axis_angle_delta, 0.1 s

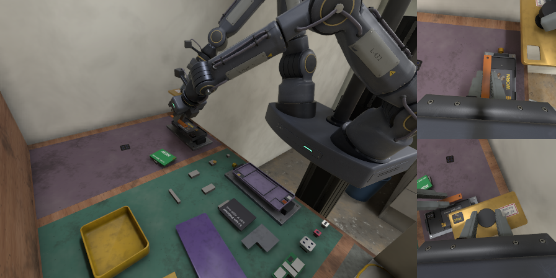R 489 -330 140, 56 0 -83, 0 -100 0, 32. L 549 -214 81, 14 -57 -81, -97 -25 0, 14. Base. Camera 736 410 423, -38 -75 -55, -91 40 9

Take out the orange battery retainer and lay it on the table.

right position: 0.0 0.0 0.0; gripper: 0.0
left position: 4.3 0.6 -1.0; rotation: -0.65 -0.33 0.69 0.2; gripper: 0.0
